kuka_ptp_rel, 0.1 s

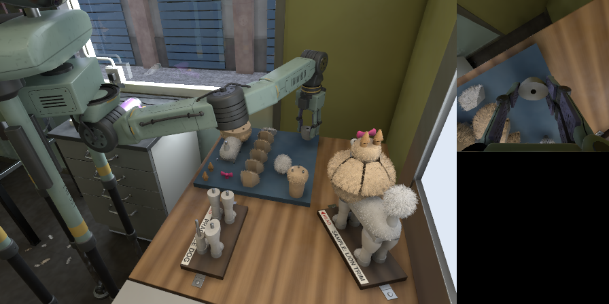R joints 18 100 -93 60 -80 93 3, 866 134 79, 1 -1 -100, 63 -78 1, 47. Torso joints 618. Base. Camera 538 -744 631, 3 82 -57, 99 -9 -7

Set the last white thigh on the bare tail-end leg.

PTP_REL {A1 3.50, A2 1.03, A3 0.97, A4 4.52, A5 0.98, A6 0.17, A7 3.16}
GRIP(44.1)
